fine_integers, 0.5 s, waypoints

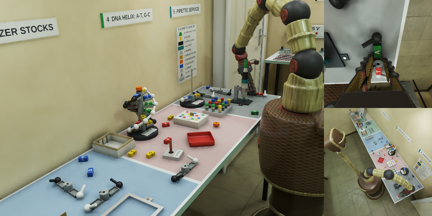R 202 -536 31, -35 14 -93, -36 -93 0, 28. Base. Camera 322 1284 603, 24 -91 -35, -97 -23 -5
20242,-53637,3134,-29634,5517,5762,2778,0,0,0

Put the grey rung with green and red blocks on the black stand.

30716,-52785,15701,-27302,11093,5314,1800,-6,-5,0
